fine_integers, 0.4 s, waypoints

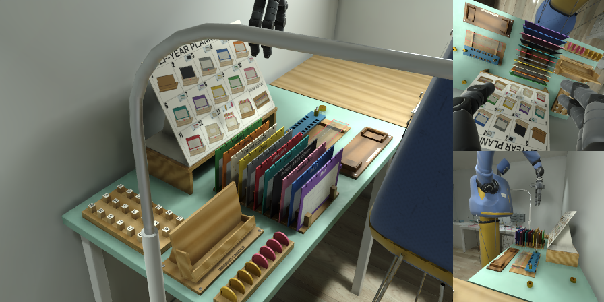R 608 -138 430, -1 1 -100, -34 94 1, 118, tips 0 -73 177, 15 67 178, -15 67 178. Base. Camera -74 765 856, 56 -61 -56, -74 -67 0
60823,-13837,42964,5481,-30864,-118,11793,0,-7304,17705,1517,6739,17837,-1517,6739,17837,0,0,0

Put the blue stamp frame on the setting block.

62790,-22325,34863,10481,-29587,-62,8926,0,-6082,17698,1517,4837,17827,-1517,4837,17827,-2,9,-1
